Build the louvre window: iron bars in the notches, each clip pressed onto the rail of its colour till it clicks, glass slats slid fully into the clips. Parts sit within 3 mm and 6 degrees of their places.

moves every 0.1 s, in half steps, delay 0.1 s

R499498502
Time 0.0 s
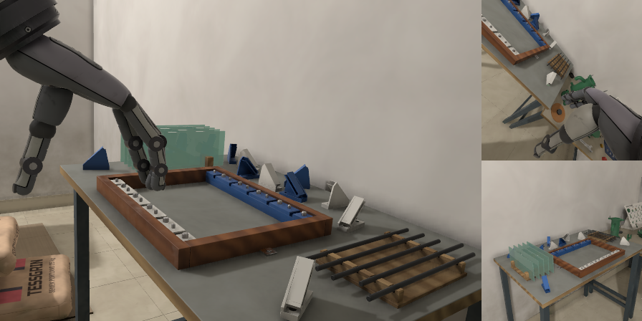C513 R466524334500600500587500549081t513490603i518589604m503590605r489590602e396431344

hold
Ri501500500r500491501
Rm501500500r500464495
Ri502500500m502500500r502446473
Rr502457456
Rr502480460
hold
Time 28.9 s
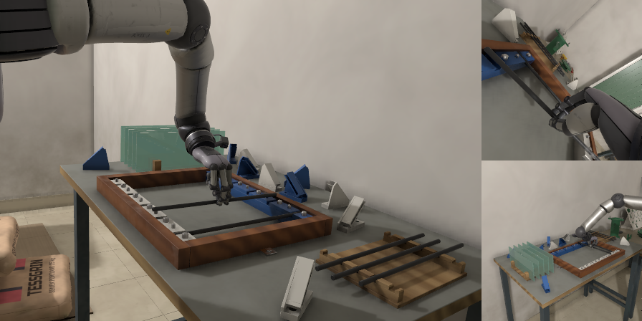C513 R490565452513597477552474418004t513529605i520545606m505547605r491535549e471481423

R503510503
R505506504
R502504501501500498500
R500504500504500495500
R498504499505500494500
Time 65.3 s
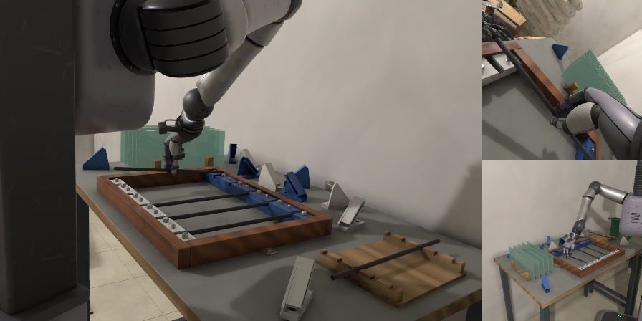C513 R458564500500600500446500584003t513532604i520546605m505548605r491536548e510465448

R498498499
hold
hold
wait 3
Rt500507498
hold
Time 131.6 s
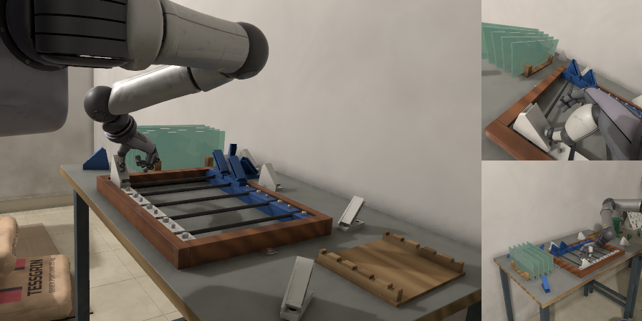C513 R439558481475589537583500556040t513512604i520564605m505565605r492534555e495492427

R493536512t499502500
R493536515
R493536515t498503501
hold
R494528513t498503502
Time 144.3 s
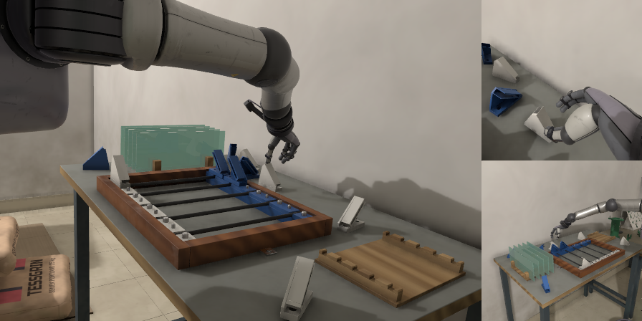C513 R523557519475591532579500561038t513514604i520564605m506564605r492534556e503495420

R486540517500502500500
R489534514
R491524508
R493516505
hold
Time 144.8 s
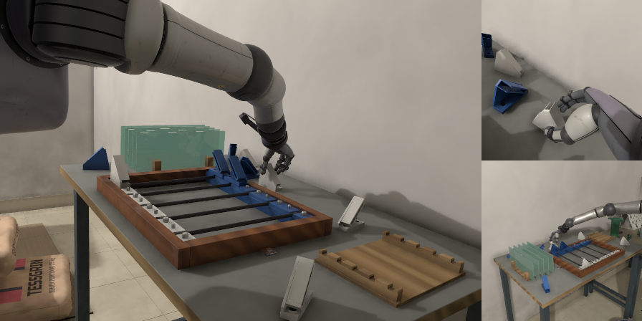C513 R521565522475591533580500560038t513514604i520564605m506564605r492534556e498500424

R496502502
hold
hold
R498498499
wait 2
Rt500508500i500492500m499491500
Rt500512500i500488500m499489500
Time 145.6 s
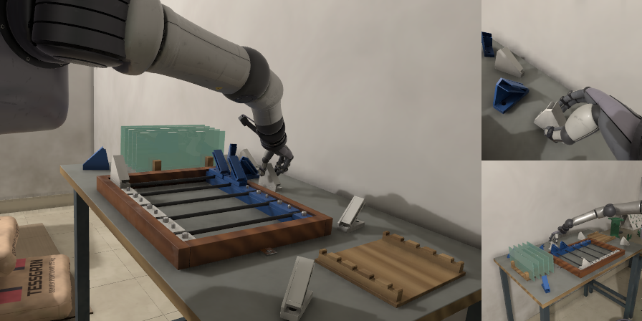C513 R521565523475591533580500560037t513514604i520564605m506564605r492534556e496501424

Rt500503500i500499500m500499500
Rt500507499i500498500m500497499r500500499
Rt501510497i499496499m500496498r500500497
Rt501512497i499493499m500493498
hold
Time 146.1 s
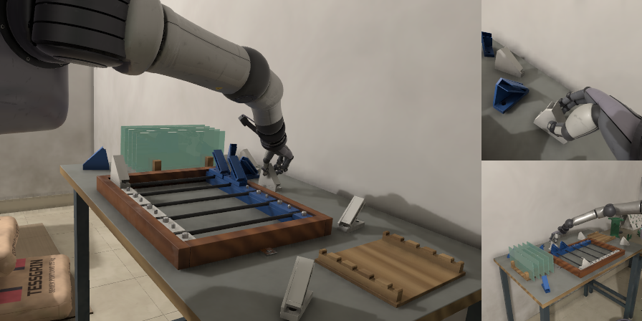C513 R521565523475591533580500560020t513524604i520557605m505556605r492534554e496501424

Rr500500498
R498484499r500500498
R498460499r500500498
R498428499r500500498e526462487
R497400500e528446481
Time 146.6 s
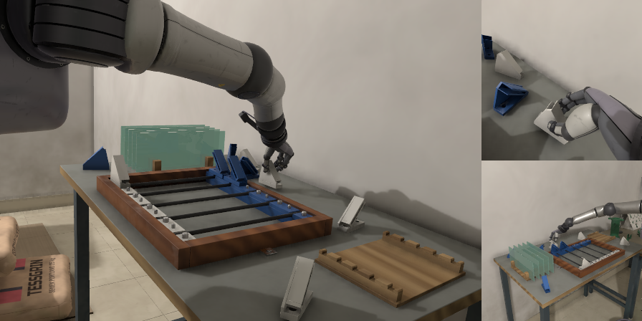C513 R521562522475591533580500560020t513524604i520557605m506556605r492534551e497499424

R496380499r500500498e528436481
R494370498e524434483
R486374489
R466382475r500501499
R440412457
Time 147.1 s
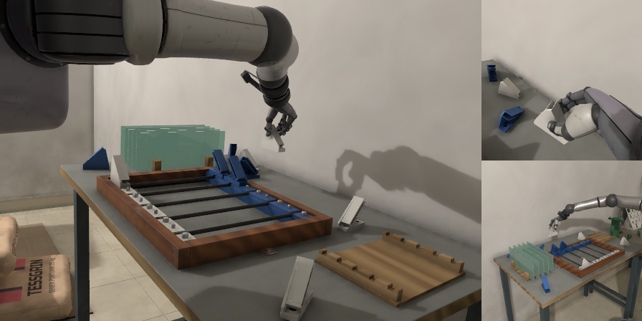C513 R520536522476591533580500560020t513524604i520557605m506556605r492534549e503486419

R415452439e534448445
R401492428e531470448
R395516426499502502500r500501499
R394530425
R394532425
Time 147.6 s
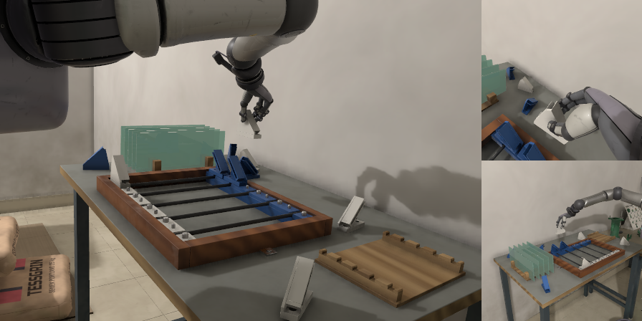C513 R501529508476591533580500560020t513524604i520557605m506556605r492535547e510475408

R394534425500502500500e508504486
R394532425
R394534425
R397534424497502500500
R394534425
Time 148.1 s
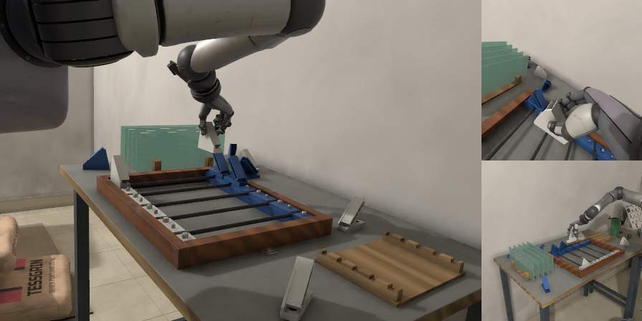C513 R478537492476591534581499559020t513524604i520557605m506556605r492535547e512475405

R395532426
R395532426500502500500e477522541
R397532427e475528547
R403532432
R415530439
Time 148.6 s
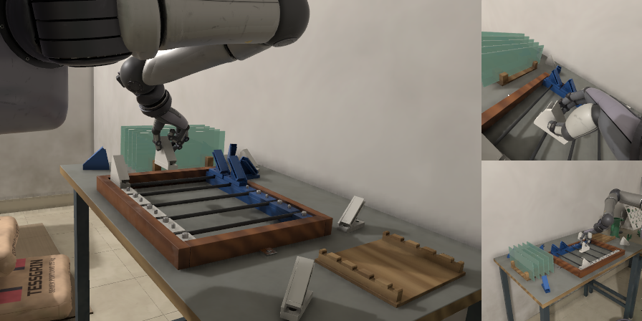C513 R455545475477591534582500557020t513524604i520557605m506556605r492535547e508478412

R429532451
R445532460
R462530474499502502500
R479526485
R491518492
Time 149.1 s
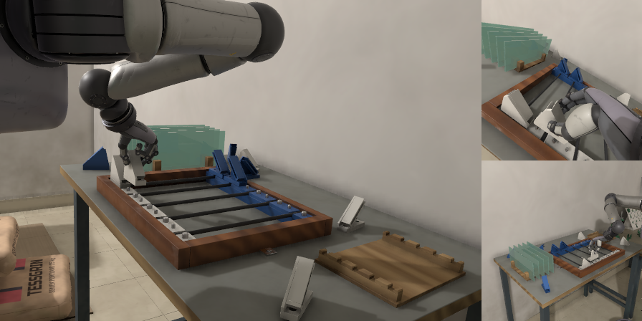C513 R441552466477591533583500556020t513524604i520557605m506556605r492535547e500485423

hold
hold
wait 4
R499500502
R500502503
hold
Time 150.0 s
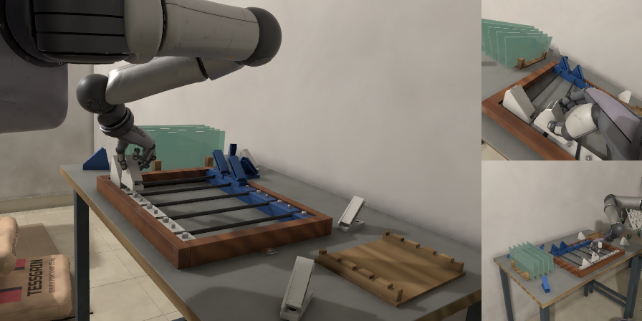C513 R441553466477591533583501556020t513524604i520557605m506556605r492535547e500486423

hold
hold
R497506497503500497500
R494514498505500497500
R496518499505500497500
R497518500
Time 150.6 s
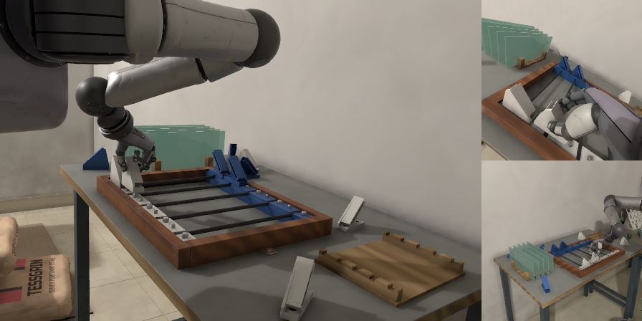C513 R441555466478591535583499556020t513524604i520557605m506556605r492535547e498488424

R500514500t500509498r499501500
R498510499
R498506499
hold
hold
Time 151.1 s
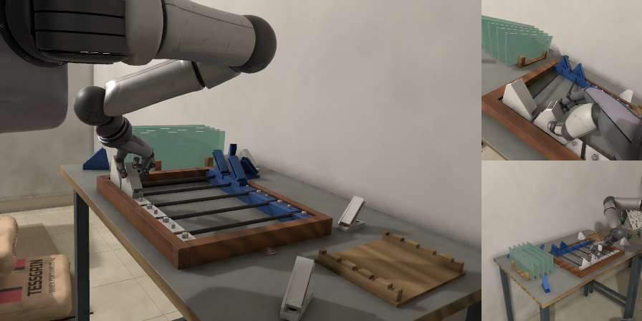C513 R441558466478591536583498556020t513524604i520556605m506556605r491536547e498489425

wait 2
Rt500505499i500498499m500498499
Rt499500500i500499500m500499500
Rt500498500i500501500m500501500
Rt500497500i500503500m500503500
Rt500496500i500504500m500504500
Rt500493500i500507500m500508500r500499502
Rm500506500r500499504
Rt500495500r500499504
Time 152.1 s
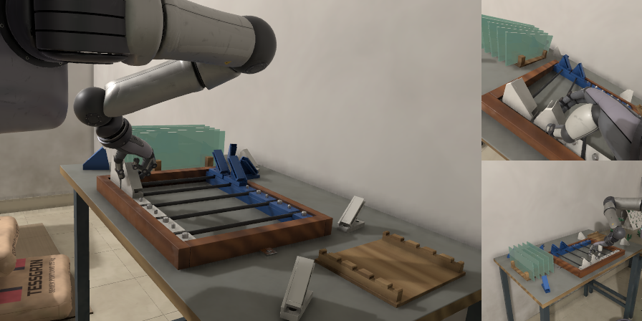C513 R441558466478591536583498556032t513518604i520563606m506562605r491536548e498489425

Ri500501500r501499505
hold
R505496494r500499504
R514490483500500503500r500499502
R526488480502500504500
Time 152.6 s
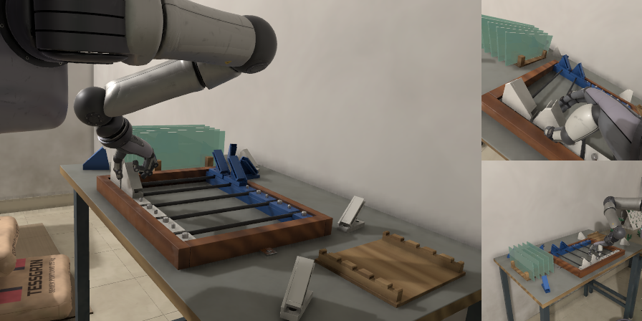C513 R442557465478591536583498556038t512514604i520565605m506565605r491534555e499488424

R536490488502500504500
R538498500
R532506511
R521516515
R510522513
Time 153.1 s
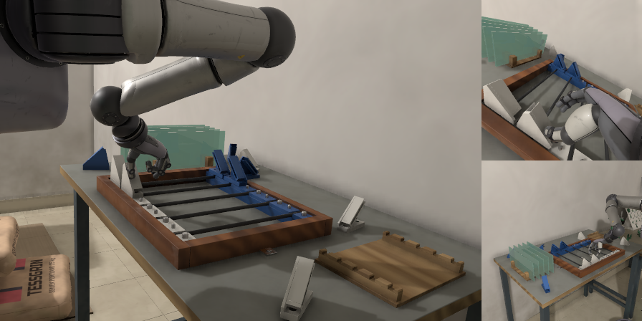C513 R449557464476590536583499556038t512514604i520565605m506565605r492534555e504486418

R500524510
R495530509
R493532512
R493532512498502499500t499502501
R494532513
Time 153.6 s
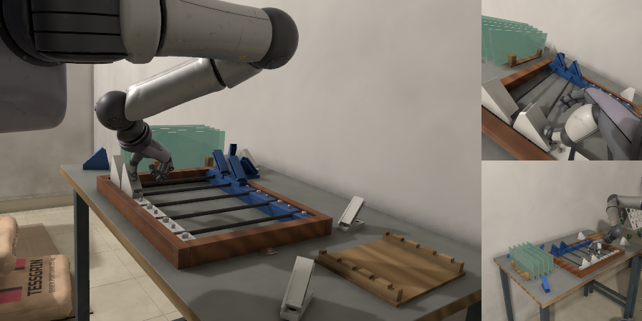C513 R450559464474589537582500557039t514513603i520565605m506565605r492534555e505487417

hold
R494524513
R497514510t498502502
R499500507t497502502
R502486501
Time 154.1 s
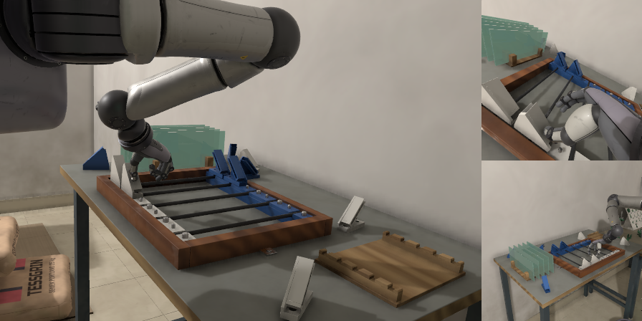C513 R450559464473589536582502557039t513513604i520565605m506565605r492534555e506487416

R501480498
R504476495t500501500
R502482494t501499499
hold
hold
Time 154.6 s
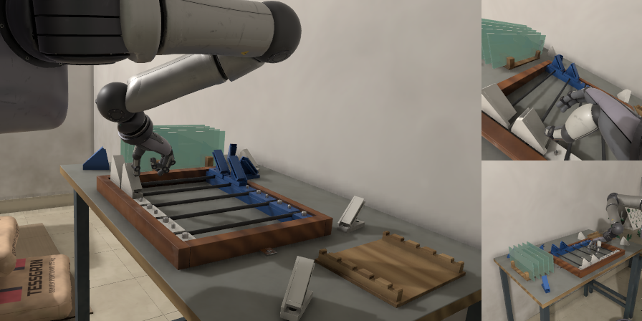C513 R450555464475590536583500556037t512515605i520565605m506565605r492534555e506484416

hold
hold
hold
R498482499
R498462499
R500442500e508470483
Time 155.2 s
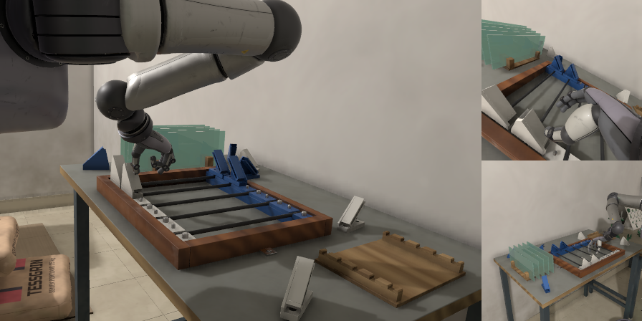C513 R451552464476590536583500556038t512514604i520565605m506565605r492534555e506482415

R498434499
R498438499
R497450500
R499470502
R497486500
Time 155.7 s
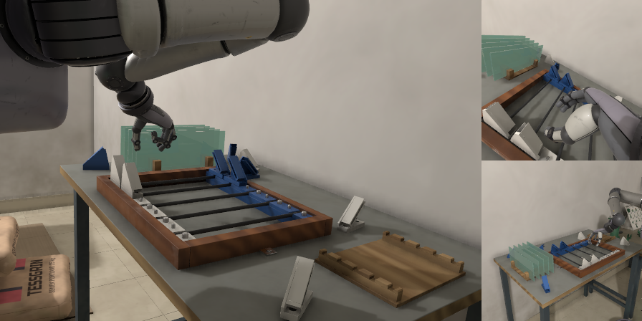C513 R451541464476590537583499556038t512514604i520565605m506565605r492534555e508476412

hold
hold
hold
B502502502
B509507511
B519516523
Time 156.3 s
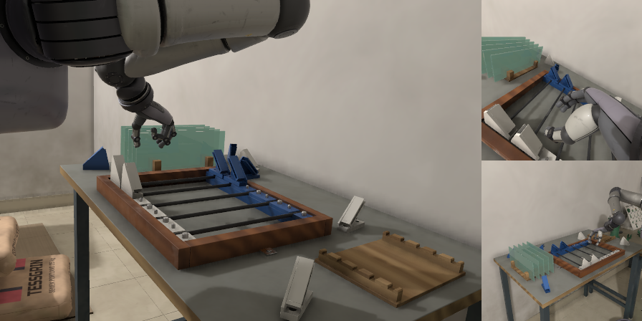C513 R450540464476590536583500556038t512514604i520565605m506565605r492534555e508475412

B528525535
B536532544
B542537552
B545541557
B546542559
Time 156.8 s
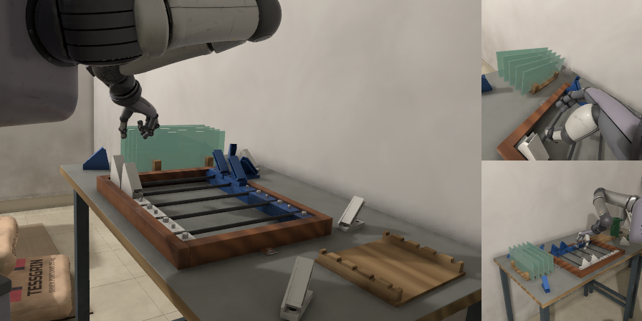C513 R434540490471590533574500567038t512514604i520565605m506565605r492534555e498475447

B545542558
B542539554
B537534548
B531528540
B523521529
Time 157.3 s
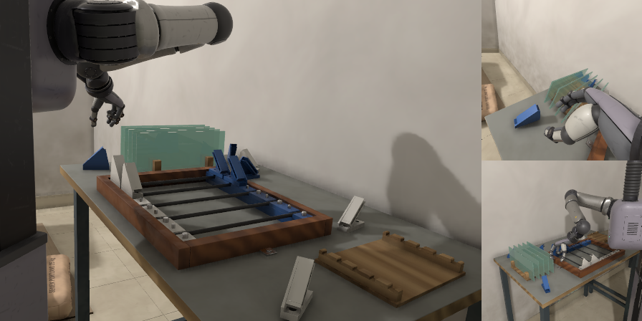C513 R404540526465590525558500581038t512514604i520565605m506565605r492534555e476475496

B514512517
hold
hold
hold
hold
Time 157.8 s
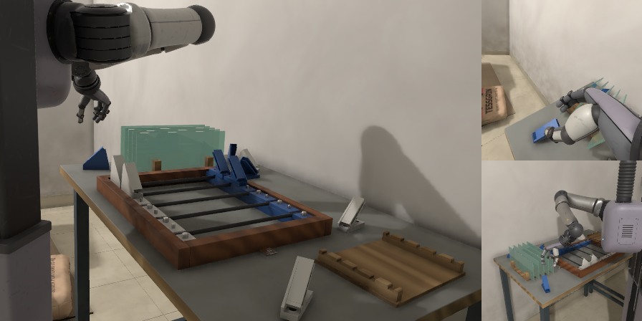C513 R394540533463590524553500585038t512514604i520565605m506565605r492534555e468475509

hold
hold
hold
hold
R518498512498504499500
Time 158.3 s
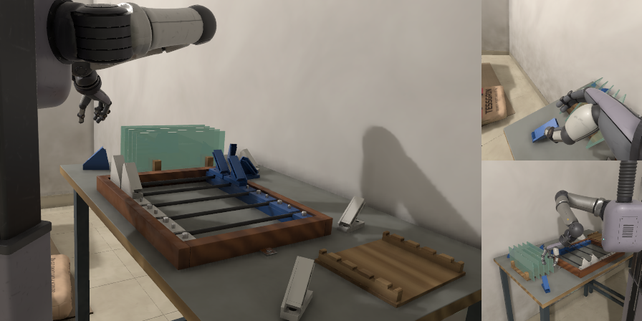C513 R394540534463590524553500585038t512514604i520565605m506565605r492534555e468475508

R540498527497510497500
R569496545495518496500
R590496554494522495500
R602494562491526495500
R607494565491528495500
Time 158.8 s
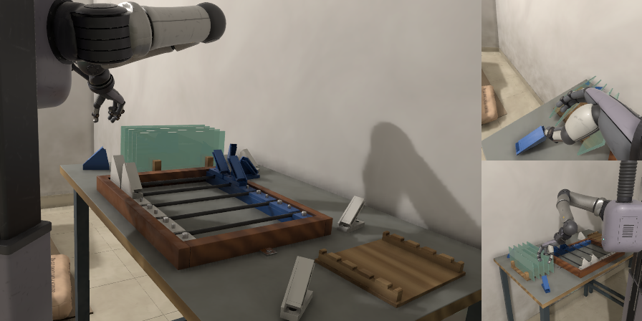C513 R405540540467591524561501580038t512514604i520565605m506565605r492534555e475474503

R608494567492528494500
R608494567491528492500e535504464
R608494567491528492500
R608494567492528494500
R608494567492528494500
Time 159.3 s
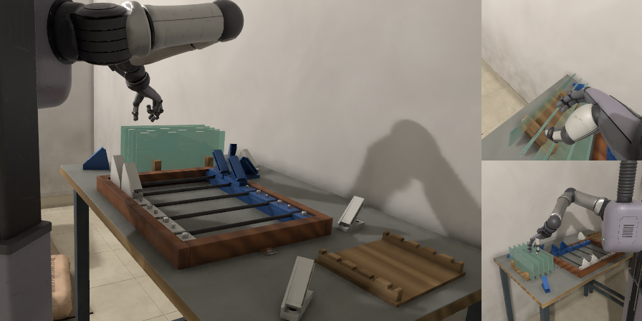C513 R432539556477595523577503563038t512514604i520565605m506565605r492534555e485473492

R608494567492528494500
R608494567491528492500
R608494567492528494500
R608494567492528494500e489508517
R608494567492530494500e484512523
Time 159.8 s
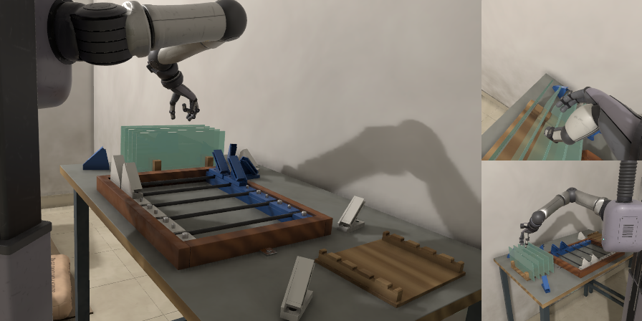C513 R455538570485597521588504547038t512514604i520565605m506565605r492534555e485473492

R609494565491530492500e475516534
R607494565492528494500
R605504564493526492500
R598516561493526492500
R581536550495522493500
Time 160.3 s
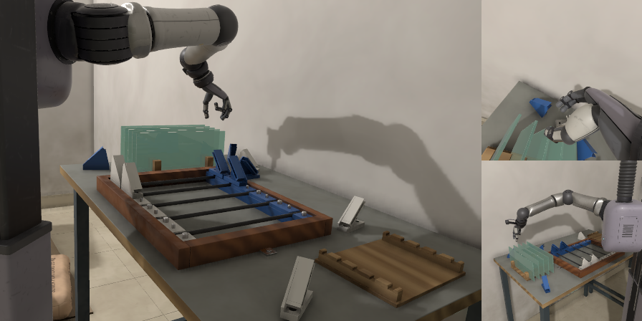C513 R482538586494599516597502524038t512514604i520565605m506565605r492534555e477477502

R560552538497516495500
R535558520
R515554510500504497500
R504542501
R500528500
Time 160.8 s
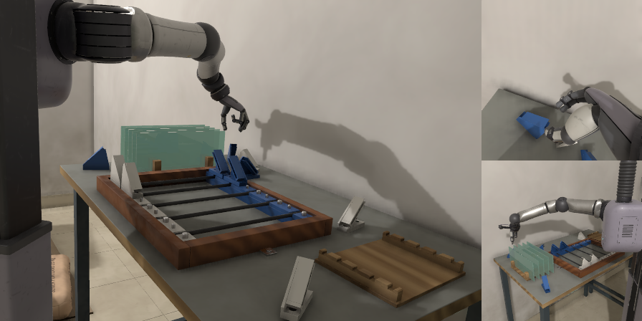C513 R493548592498599513599500515038t512514604i520565605m506565605r492534555e470485508

R498514499
hold
hold
hold
hold
hold
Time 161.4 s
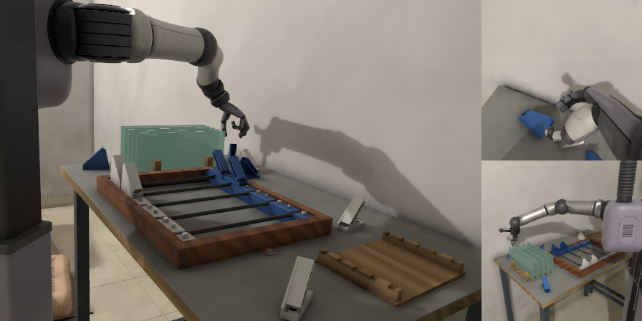C513 R493552592498599514599500515038t512514604i520565605m506565605r492534555e469488509

hold
R496496499
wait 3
R498514499500502500500
R499530502
R499544504502504501500
R501548506
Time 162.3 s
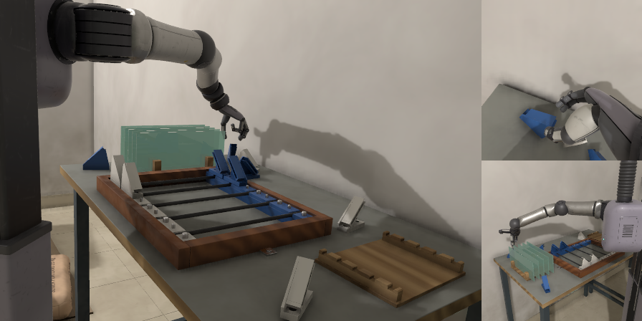C513 R493557593498599514599500514038t512514604i520565605m506565605r492534555e467491510

R501544506
R499536504500502500500
R497524503
R497516500
hold
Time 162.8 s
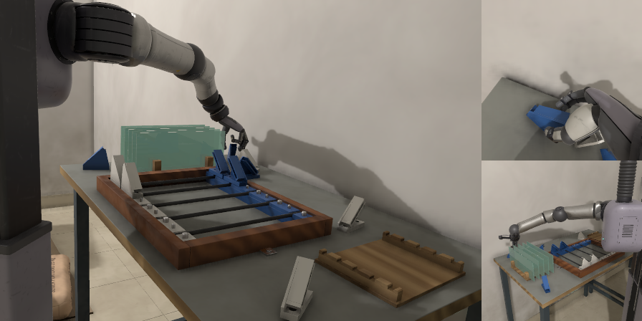C513 R493565594498599514599500512038t512514604i520565605m506565605r492534555e461498513

hold
R498498499
hold
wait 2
Rt501509500i500491500m500492500
Rt501503500i500497500m500498500
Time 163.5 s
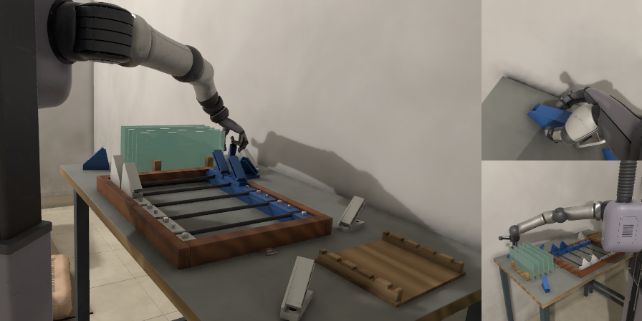C513 R493565594498599514599500512038t512514604i520565606m506564605r492534555e461498513

Rt501507499i500497499m500497499r500500499
Rt500504500i500494500m500495500r500500501
Ri500495500m500496500r500500501
Rt500503500i500496500m500496500
Rt500499500i500499500m500495500
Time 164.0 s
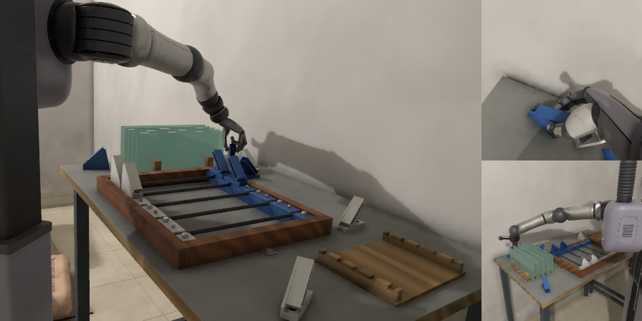C513 R493565594498599514599500512023t513522605i520556606m506557605r492534556e461498513

Rt500504499i500497499m500499499r500500499
Rt500508498i499495499m499498499r500500498
Rt501513497i499494499m499497499r500500497
R498484499t501511497
R498460499i499494498m500495498r500500498
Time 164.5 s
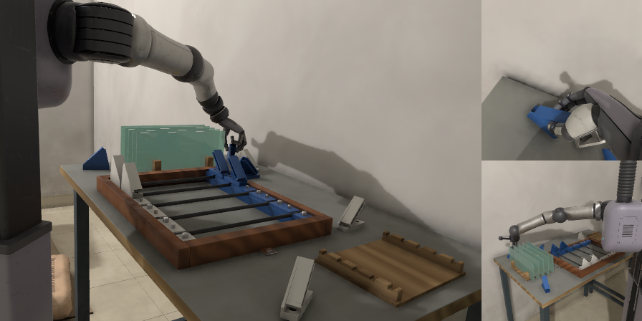C513 R493565594498599514599500512020t512523604i520555606m505556605r492534553e461498513

R498428499i499493498r500500498e532458490
R497398497r500500498
R497378497t501511498r500500498
R498366496
R500370487500490500500m500496499r500500498
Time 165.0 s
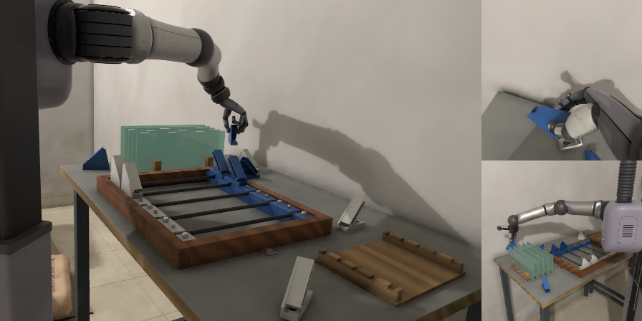C513 R493543594498599514599500512020t512523604i519555605m505555604r492534550e468485510

R503376471500474500500e563428448
R506400454500458500500e584440421
R509436438500442500500r500501498e596462400
R508472429500432500500
R506494425500428500500
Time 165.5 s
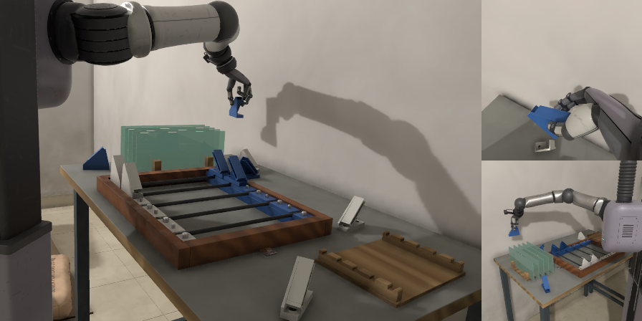C513 R495525584494599513590500544020t512523605i519555605m505556605r492535548e485473492

R506504425500428500500
R506508425500428500500r500501499
R508508427499428502500
R508508427499428502500
R508508427500428500500
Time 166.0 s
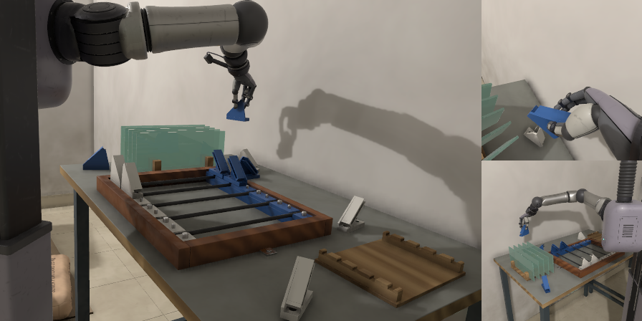C513 R497526569488599508558500582020t512523605i519555605m505556605r492536547e496476473

R508508427500428500500
R509508428500428500500
R509508428500428500500
R509508428500426500500
R507508428500426500500
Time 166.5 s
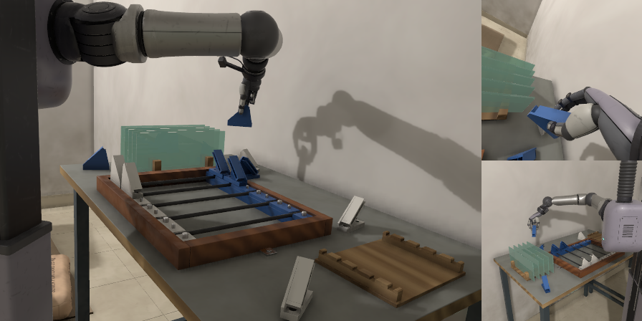C513 R499529553485599501507500600020t512523605i519555605m505556605r492536547e501482456

R507508428500426500500
R507508428501426498500
R509508428501426498500
R509508428500426500500
R507508428500428500500
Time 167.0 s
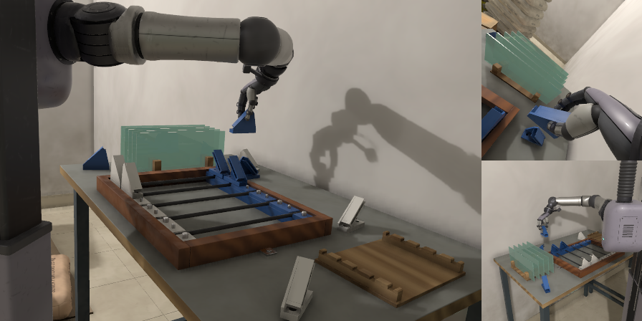C513 R501531535488599493447500585020t512523605i519555605m505556605r492536547e501486448

R507508428500428500500
R507508428500428500500
R508508427498426499500
R508510427498426499500
R507508428500428500500
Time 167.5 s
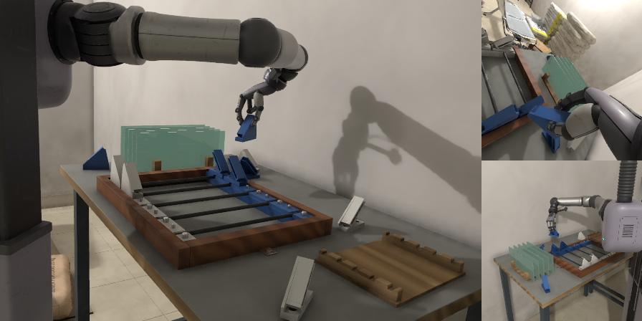C513 R503533520493599488413500549020t512523605i519555605m505556605r492536547e501487448

R507508428500428500500
R508508427500428500500
R508508427498428499500
R507508428498428499500
R507512428498428499500
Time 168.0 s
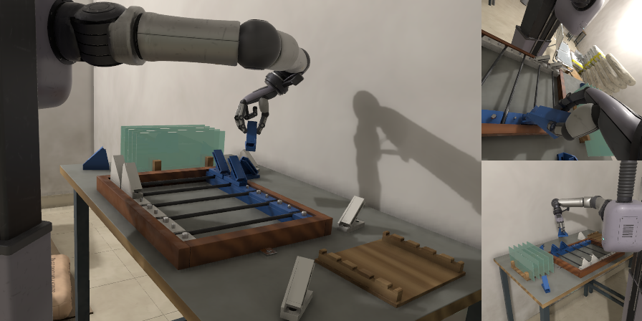C513 R505535503500599486400500495020t512523605i519555605m505556605r492536547e501488446

R507520428500430500500
R506536435500436500500
R504554447500448500500
R502566463497464500500
R499566479498480499500
